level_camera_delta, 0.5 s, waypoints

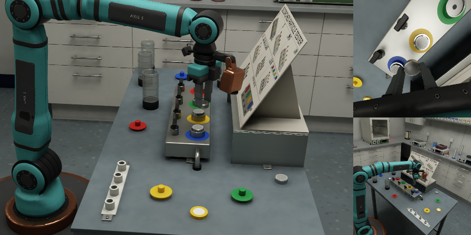R 93 605 1354, 0 100 -1, 62 0 78, 34. Base. Camera 753, 1 44 90, 100 -2 0

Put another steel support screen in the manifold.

R500504635501526501490 B500500500
